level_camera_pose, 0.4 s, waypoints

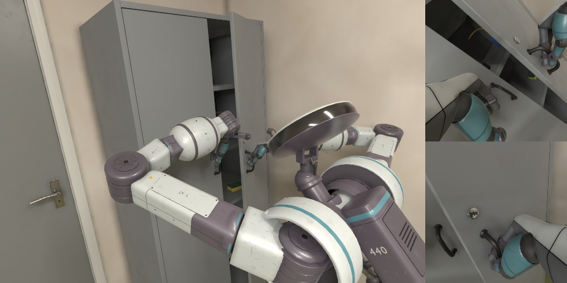R 162 433 1223, -69 72 -4, -5 0 100, 0, tips 21 51 153, 32 61 154, 6 71 153. L -18 365 1117, -32 94 14, 9 18 -98, 38, tips 21 -28 153, 30 -87 155, 6 -87 154. Camera 1480, -2 24 97, 100 9 0
R540608556431572496495500600000t500500500i500500500m500500500 L496591529468594514509518402038t500500500i500500500m500500500

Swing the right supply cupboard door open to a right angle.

R555608551432572486480500598000t504527488i496482491m501493497 L497594531464591520495519402038t500500499
